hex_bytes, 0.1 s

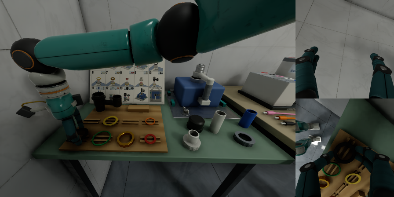R -233 258 232, 1 100 1, -55 -1 83, 51, tips 0 -35 146, 12 33 147, -12 33 147. L -146 -623 118, -77 10 63, 20 97 10, 126, tips 0 75 145, 12 -74 147, -12 -74 147. Base. Head -27 29. Camera 279, 0 48 88, 100 0 0

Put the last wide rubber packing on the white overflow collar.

71D7F376F8027FE80EB828008107FA800800800800800800800800800800800800000800800800800800800800800800800800800800800
